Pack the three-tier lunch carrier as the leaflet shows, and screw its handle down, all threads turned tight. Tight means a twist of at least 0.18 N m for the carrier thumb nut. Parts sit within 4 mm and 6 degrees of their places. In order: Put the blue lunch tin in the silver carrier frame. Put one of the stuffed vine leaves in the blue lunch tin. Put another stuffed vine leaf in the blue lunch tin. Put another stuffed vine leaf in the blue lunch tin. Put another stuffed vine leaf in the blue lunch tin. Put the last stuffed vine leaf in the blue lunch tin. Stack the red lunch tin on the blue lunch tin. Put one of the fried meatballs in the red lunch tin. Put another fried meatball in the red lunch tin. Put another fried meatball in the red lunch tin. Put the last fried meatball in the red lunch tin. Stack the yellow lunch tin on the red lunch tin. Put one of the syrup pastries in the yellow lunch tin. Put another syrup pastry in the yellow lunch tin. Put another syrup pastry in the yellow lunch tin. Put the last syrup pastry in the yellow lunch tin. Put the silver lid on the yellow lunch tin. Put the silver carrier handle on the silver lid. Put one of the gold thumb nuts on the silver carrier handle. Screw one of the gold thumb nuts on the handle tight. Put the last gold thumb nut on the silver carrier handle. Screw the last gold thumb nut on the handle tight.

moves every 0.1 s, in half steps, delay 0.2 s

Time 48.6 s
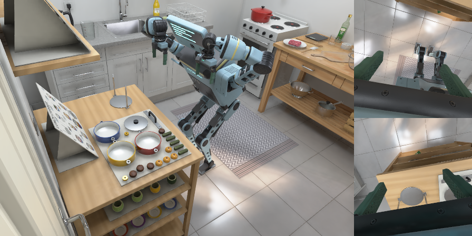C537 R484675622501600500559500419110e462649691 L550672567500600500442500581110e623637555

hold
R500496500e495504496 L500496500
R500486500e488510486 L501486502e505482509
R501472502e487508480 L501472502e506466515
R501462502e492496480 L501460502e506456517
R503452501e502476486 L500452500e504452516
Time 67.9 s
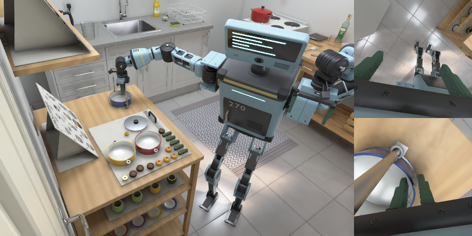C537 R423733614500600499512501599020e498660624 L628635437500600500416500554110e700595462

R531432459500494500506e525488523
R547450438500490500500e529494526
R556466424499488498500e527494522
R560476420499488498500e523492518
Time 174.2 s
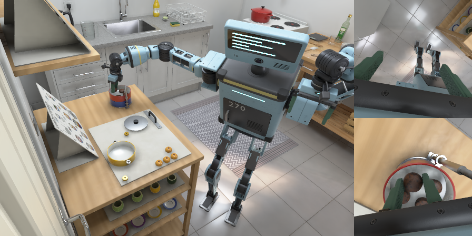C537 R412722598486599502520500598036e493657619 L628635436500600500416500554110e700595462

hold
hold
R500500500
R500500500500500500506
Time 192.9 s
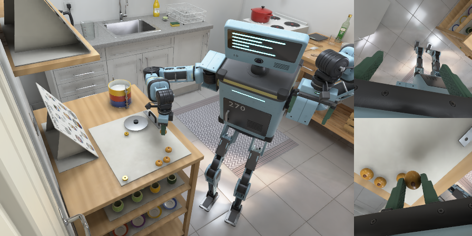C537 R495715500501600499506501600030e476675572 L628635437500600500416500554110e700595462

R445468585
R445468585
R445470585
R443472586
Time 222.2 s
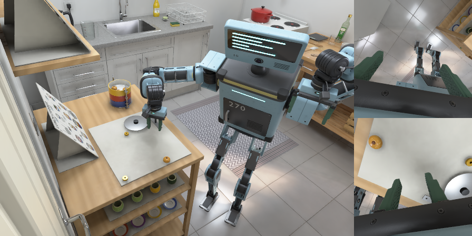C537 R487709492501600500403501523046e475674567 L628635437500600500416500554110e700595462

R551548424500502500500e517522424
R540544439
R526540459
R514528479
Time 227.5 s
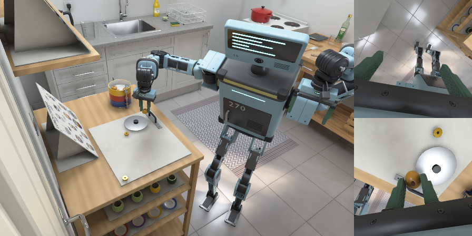C537 R468703528500600498403501522029e482662602 L628635437500600500416500554110e700595462

R449476589500498500509e539474554
R447478590e538478548
R448480592e534482539
R448484592e530486532
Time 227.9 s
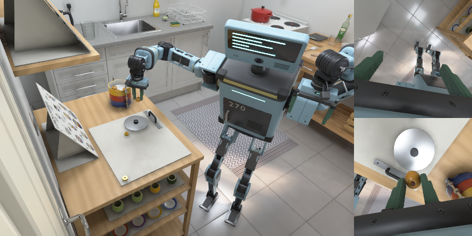C537 R457698548500600498402501521030e491654615 L628635436500600500416500554110e700595462

R448484592
R448486592502498499509
R448486592
R448490592
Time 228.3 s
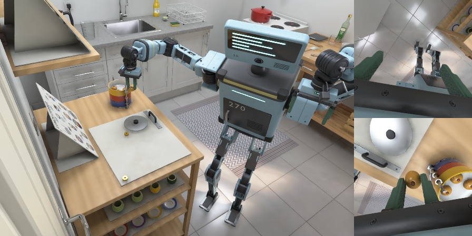C537 R445694568500600498402501521030e498651623 L628635436500600500416500554110e700595462

R448494592501500502500e505500506
R448500592e501506502
R447508590
R450520586
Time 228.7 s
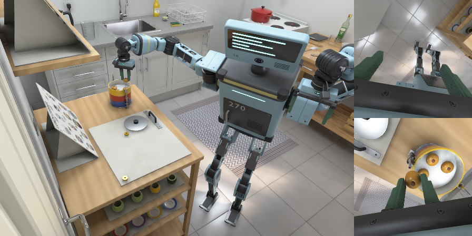C537 R433692588500600498402501520030e500649625 L628634437500600500416500554110e700595462

R460530568
R475538540
R489532517
R497516504
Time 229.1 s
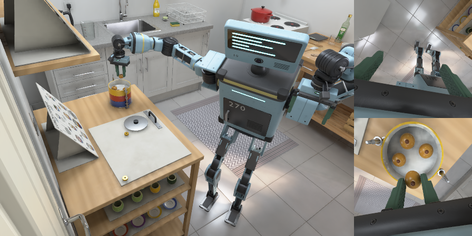C537 R423697605500600498402501520030e498650623 L628635437500600500416500554110e700595462

R500502500500498500500
hold
hold
R499518498
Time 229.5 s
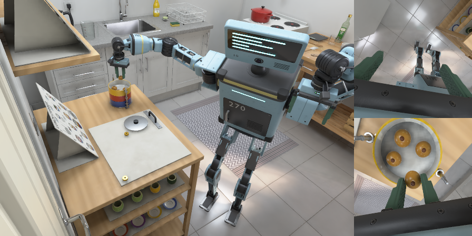C537 R422700606500600499402500520030e498651623 L628635436500600500416500554110e700595462

R499538498
R500552500
R500558500
R500550500
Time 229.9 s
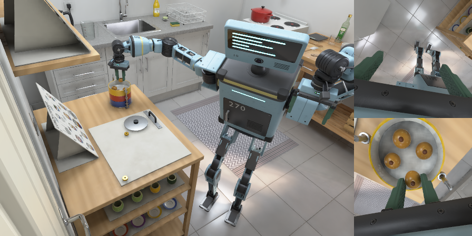C537 R422706606500600499402500520030e498651623 L628635437500600500416500554110e700595462

R500534500
hold
R500504500
R500500500
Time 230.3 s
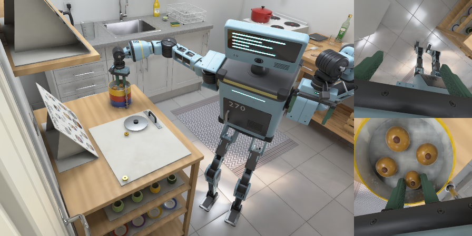C537 R422715606500600499402501520030e498652623 L628635437500600500416500554110e700595462

hold
R500500500500500500511
hold
hold
hold
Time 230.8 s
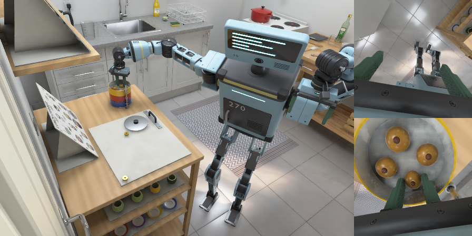C537 R422715606500600499402500520039e498652623 L628635437500600500416500554110e700595462

R500496500
R500478500e501502502
R501458497e501500502
R504434491e504496503
R511418478
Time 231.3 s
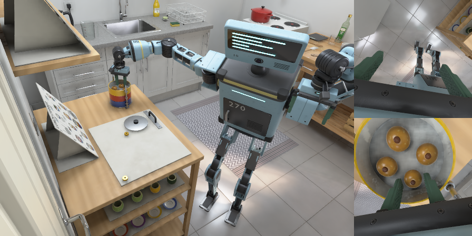C537 R422713606500600499402500520041e498652623 L628635437500600500416500554110e700595462

R524426450
R535448424500502500500
R542468411
R544484406e496504497
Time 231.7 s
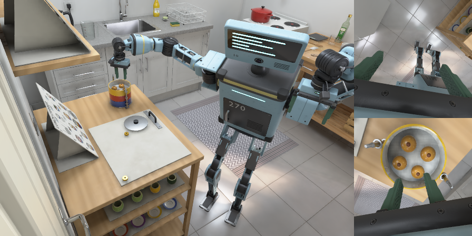C537 R425698600500600499402500520041e499650624 L628635437500600500416500554110e700595462

R545498403499502498500e488508490
R544508401e487512489
R545518403499502498500
R543526404500502500500
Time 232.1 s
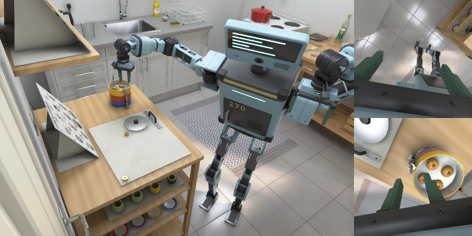C537 R435693580500600499402500521041e498650623 L628635437500600500416500554110e700595462

R540536407500502500500
R540542412
R538554417
R533566424499502498500
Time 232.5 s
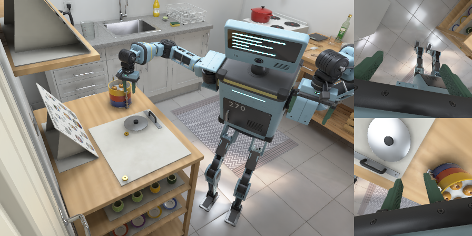C537 R445699559500600499403500523041e494653619 L628635437500600500416500554110e700595462

R527578439
R522584455498502501500
R513572473
R505552488
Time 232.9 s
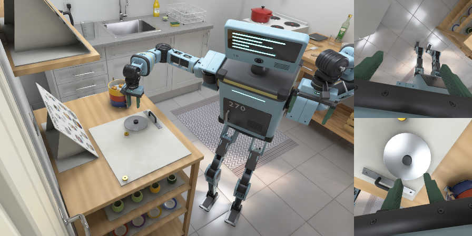C537 R452713543501600499403501524041e488657612 L628635436500600500416500554110e700595462

R501528497
hold
hold
hold
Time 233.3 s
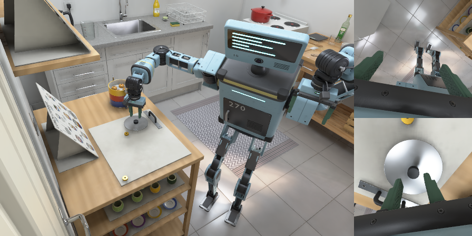C537 R454725539501600499403501525041e487659609 L628635437500600500416500554110e700595462

R500512500
R500528500
R501540502
R501542502
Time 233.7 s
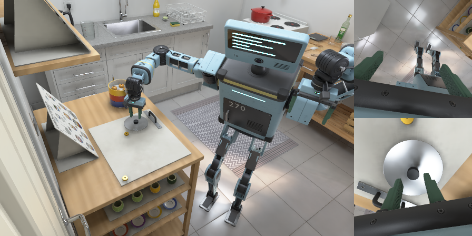C537 R454727539500600498403501524041e487659609 L628635437500600500416500554110e700595462

R500534500
R500524500
R500512500
hold
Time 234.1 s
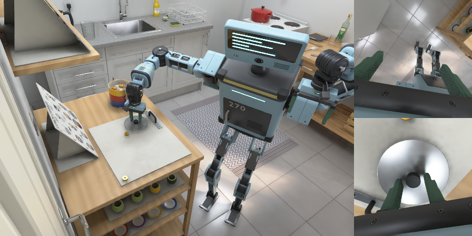C537 R455735539501600498403501525041e486660608 L628635437500600500416500554110e700595462

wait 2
R500500500500500500493
hold
R500500500500500500493
R500500500500500500493
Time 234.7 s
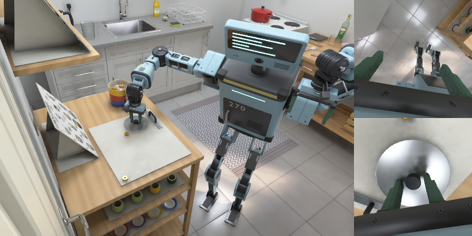C537 R455736539500600498403501525034e486660608 L628635437500600500416500554110e700595462

hold
R500500500500500500493
hold
hold
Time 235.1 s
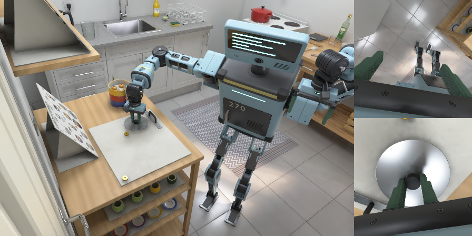C537 R455736539500600498403501525027e486660608 L628635437500600500416500554110e700595462

R500488500
R500470500
R498444501
R497418504
R495402512500498500500
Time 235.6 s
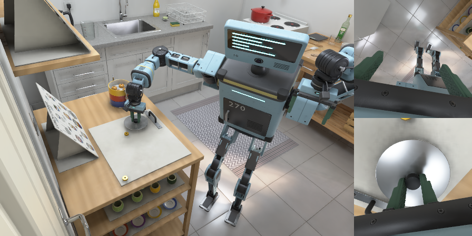C537 R454733539500600498403501525027e486660609 L628635437500600500416500554110e700595462

R489400522
R482406534e510494515
R475412544502498499500
R470422556
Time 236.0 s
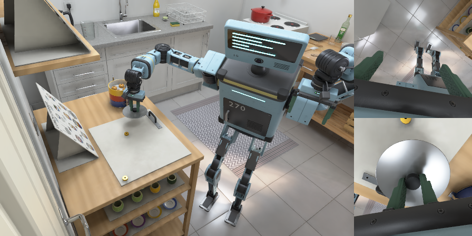C537 R453713542500600498403500523027e488656612 L628635436500600500416500554110e700595462

R464432566
R460442575500498500500
R456452581
R454462585500498500500
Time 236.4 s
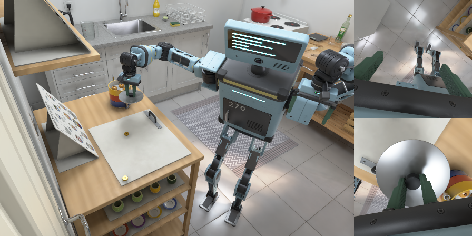C537 R446695554500600499403501522027e491654616 L628635437500600500416500554110e700595462

R452474586
R451484588e506502508
R450494591501498502500
R451506588
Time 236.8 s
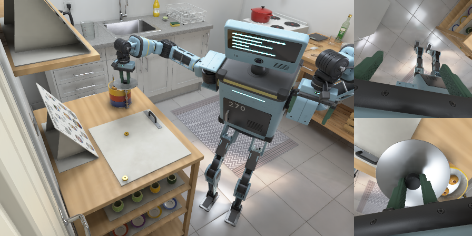C537 R436687572501600498402501521027e494652619 L628635437500600500416500554110e700595462

R454522585
R462532567
R477538539503498501500
R490530516
